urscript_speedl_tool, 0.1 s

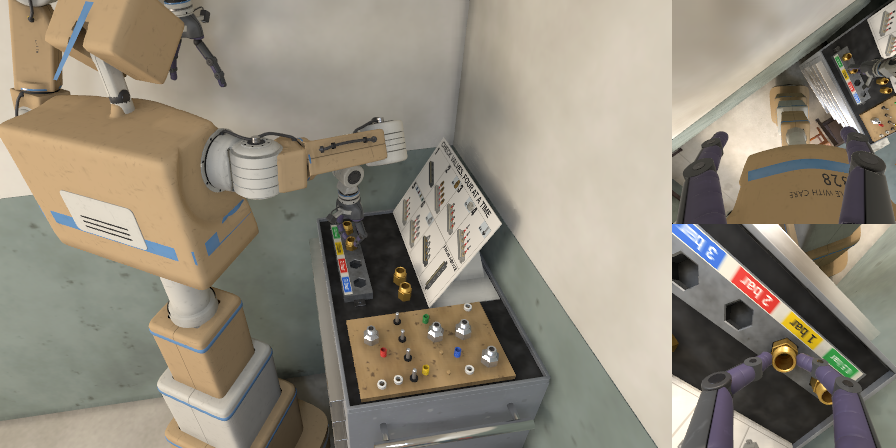R -7 886 1025, 0 100 0, -71 0 70, 26, tips 0 -21 146, 0 21 147. L -365 406 1099, 0 100 0, 91 0 -42, 126, tips 0 75 146, 0 -74 147. Base. Camera 941, -4 63 78, 100 6 0

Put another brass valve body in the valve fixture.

speedl(in_tool([0.000, 0.000, 0.000, 0.00, 0.00, 0.00]), a=5) # right
rq_move(184) # right
set_thumb([0.000, -0.039, 0.001]) # right
set_index([0.000, 0.033, 0.002]) # right
speedl(in_tool([0.000, 0.000, 0.000, 0.00, 0.00, 0.00]), a=5) # left
rq_move(0) # left
set_thumb([0.000, 0.000, 0.000]) # left
set_index([0.000, 0.000, 0.000]) # left
set_base([0.000, 0.000, 0.00])
